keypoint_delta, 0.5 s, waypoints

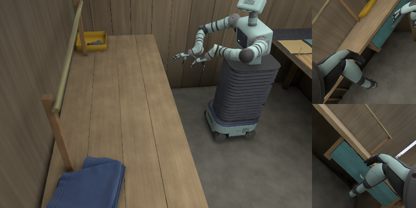R 237 1121 1860, -49 87 -9, -85 -50 -15, 81, tips 13 -11 103, 18 89 104, 3 90 105. L 360 1016 1603, -6 100 0, 100 6 -5, 66, tips 13 0 105, 17 -79 106, 3 -79 105. Base. Camera 1893, 2 66 75, 100 -4 0

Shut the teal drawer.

R513454510532501505521524504t500500500i500500500m500500500 L500500500505500500496499500t500501501i501499500m499500500 B500500500
